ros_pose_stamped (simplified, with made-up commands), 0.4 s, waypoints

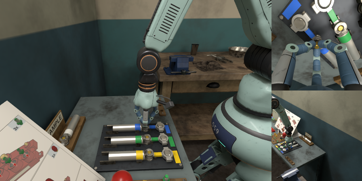R 369 -18 53, 1 0 -100, 93 37 1, 6, tips 0 -11 146, 10 6 146, -9 5 146. Base. Camera 422 414 432, -3 -88 -48, -100 4 -1
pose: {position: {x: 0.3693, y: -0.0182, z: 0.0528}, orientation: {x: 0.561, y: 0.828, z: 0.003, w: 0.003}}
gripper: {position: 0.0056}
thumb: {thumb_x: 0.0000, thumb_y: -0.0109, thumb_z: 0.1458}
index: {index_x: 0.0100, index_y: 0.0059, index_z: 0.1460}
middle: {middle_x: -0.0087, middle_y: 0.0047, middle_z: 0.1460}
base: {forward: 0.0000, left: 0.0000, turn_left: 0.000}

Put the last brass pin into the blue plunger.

pose: {position: {x: 0.3691, y: -0.0182, z: 0.0480}, orientation: {x: 0.561, y: 0.828, z: 0.003, w: 0.002}}
gripper: {position: 0.0167}
thumb: {thumb_x: 0.0000, thumb_y: -0.0161, thumb_z: 0.1455}
index: {index_x: 0.0139, index_y: 0.0085, index_z: 0.1459}
middle: {middle_x: -0.0131, middle_y: 0.0073, middle_z: 0.1460}
